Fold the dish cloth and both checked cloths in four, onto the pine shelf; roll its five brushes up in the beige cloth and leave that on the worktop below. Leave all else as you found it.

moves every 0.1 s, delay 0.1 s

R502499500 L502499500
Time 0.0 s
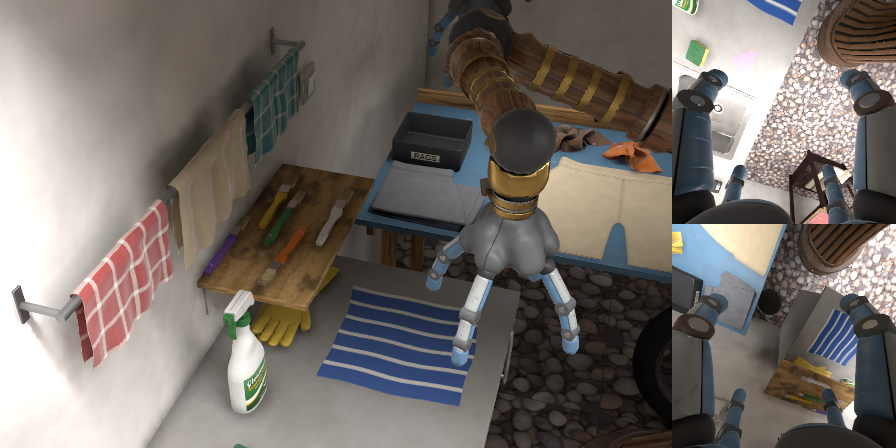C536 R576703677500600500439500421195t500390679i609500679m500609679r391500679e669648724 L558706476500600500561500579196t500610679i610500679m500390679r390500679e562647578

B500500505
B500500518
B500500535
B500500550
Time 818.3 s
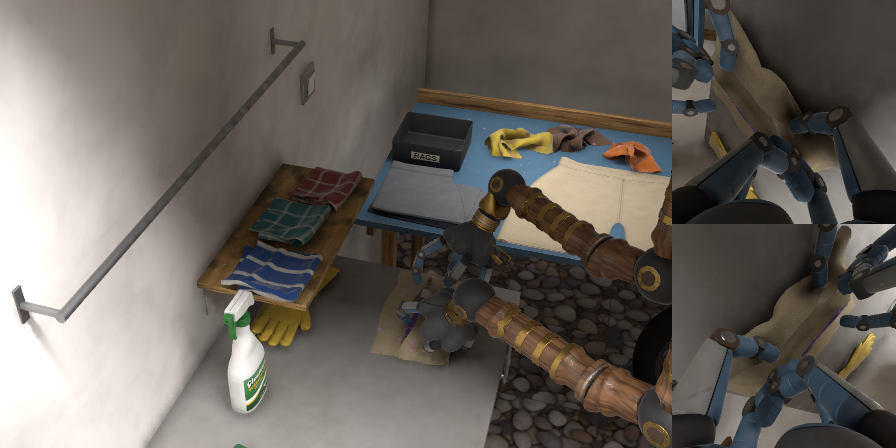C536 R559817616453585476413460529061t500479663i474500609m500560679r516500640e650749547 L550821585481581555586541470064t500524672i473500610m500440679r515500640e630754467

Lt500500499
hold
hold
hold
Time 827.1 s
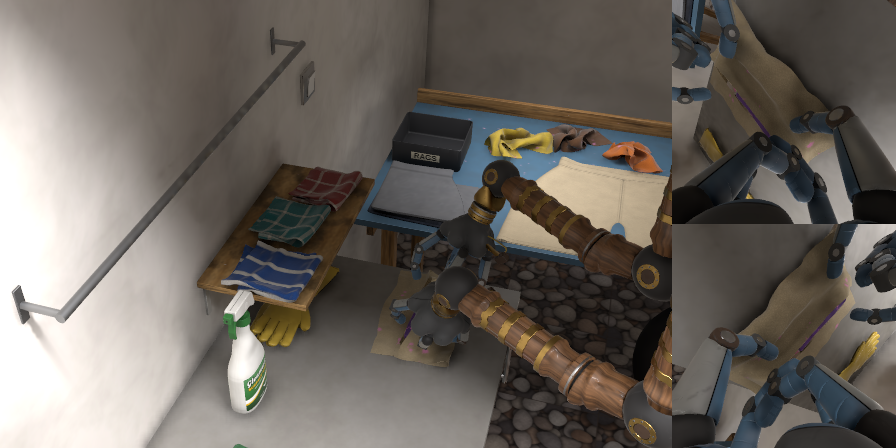C536 R559814618458588477411465530064t500476665i474500609m500560679r516500640e651750551 L547816582491586550591528469065t500525672i473500610m500440679r515500640e624754470

R499499506500500496500 L492498492496500491500t500499498
R499499506500500496500 L493499493496500491500t500498498
R500498507500500496500 L493501494497500493500
R500499507500500496500e499503516 L494503495497500493500
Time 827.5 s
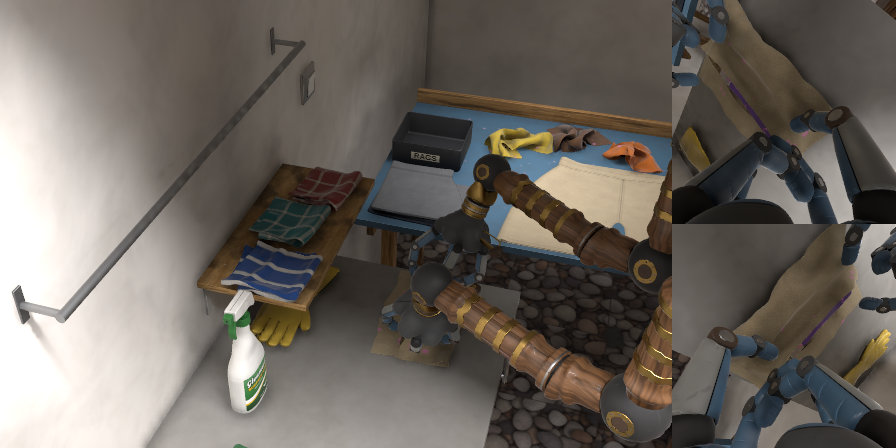C536 R558813621464590477409472531064t500476665i474500609m500560679r516500640e651752558 L543816578502589545594514468065t500525672i473500610m500440679r515500640e616754473

R500499506500501497500e499502515 L496505496497500493500t500501501
R501499506500501497500 L496507497498500494500
R501499505500500497500 L497507497498500496500t500502502
R501499504 L499506497498500497500
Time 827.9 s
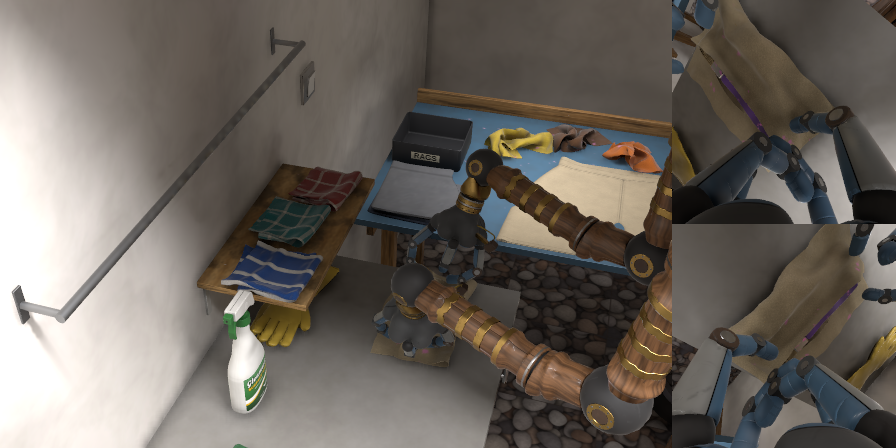C536 R558813624468592477408476532064t500476665i474500609m500560679r516500640e652753564 L541818577510590542595505468065t500524672i473500610m500440679r515500640e609752475

R501499502 L500503498499500498500t500499499
Lt500499498
Lt500499499
hold
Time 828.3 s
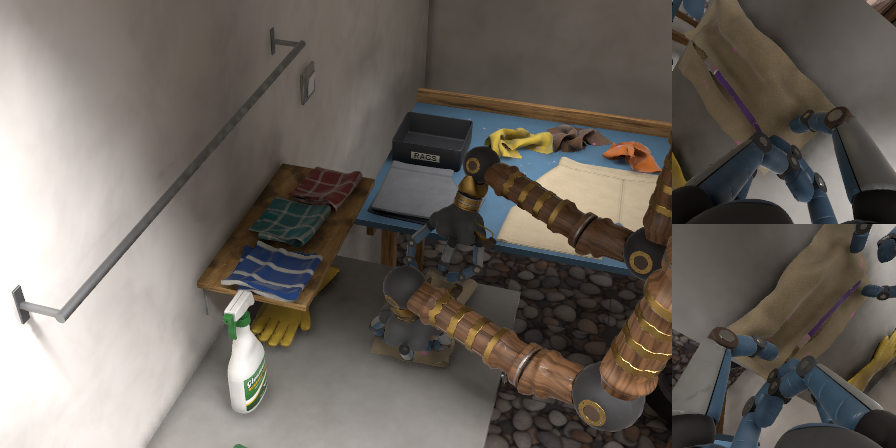C536 R558813625470593477408478532064t500476665i474500609m500560679r516500640e652753567 L541820576514591540595500468064t500524672i473500610m500440679r515500640e607752476

Lt500501501
Lt500502502m500505500
Lm500506502
Lt500502502
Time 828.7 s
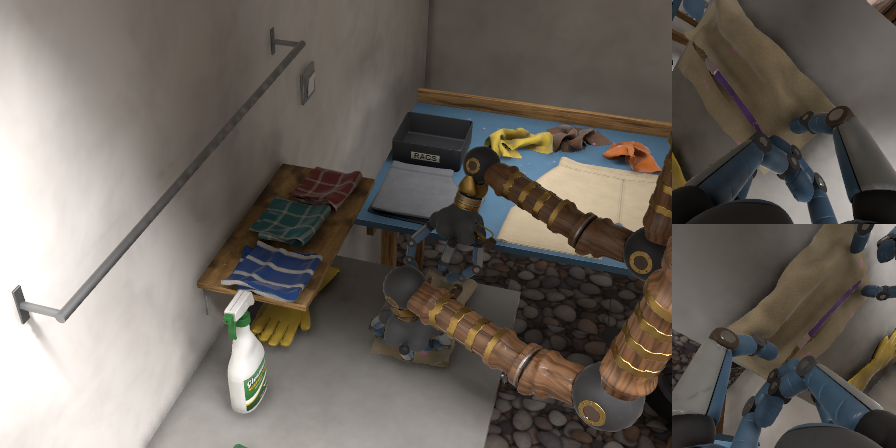C536 R558813625470593477408478532064t500476665i474500609m500560679r516500640e652753567 L540820576514591540595500468064t500524672i473500610m500441679r515500640e607752476

Lt500500499m500506502
Lt500499498m500506502
Lt500499499m500506502
Lm500506501
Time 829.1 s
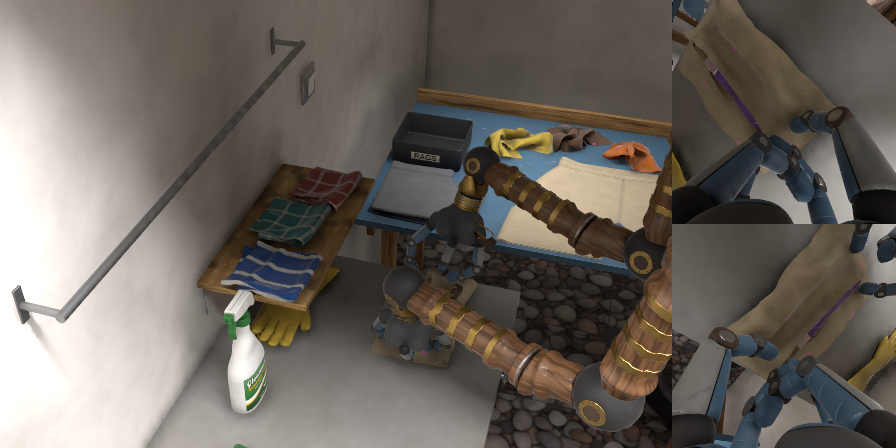C536 R558813625470593477408478532064t500476665i474500609m500560679r516500640e652753567 L541820576514591540595500468057t500524672i473500610m500448681r515500640e607752476

Lt500501501m500506501
Lm500506501
Lt500501498m500506501
Lt500501499m500506501
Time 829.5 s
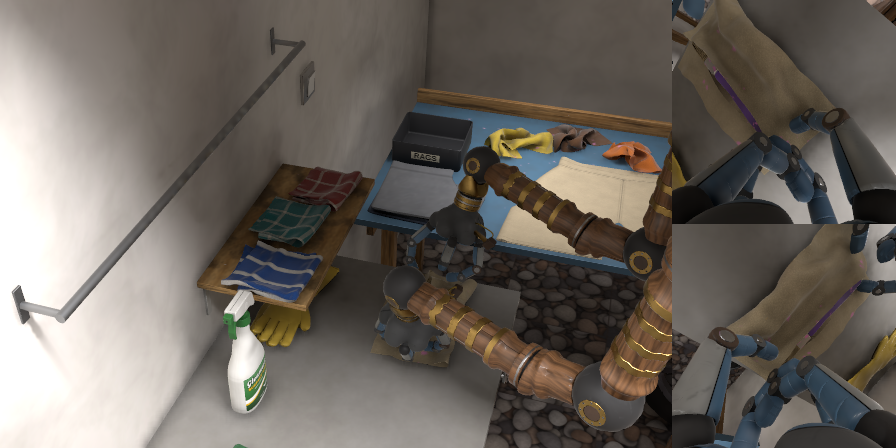C536 R558813625470593477408478532064t500476665i474500609m500560679r516500640e652753567 L541820576514591540595500468050t500524672i473500610m500454683r515500640e607752476

Lt500501499m500507500
Lt500499498m500508499
Lt500499498m500509499
Lm500509498
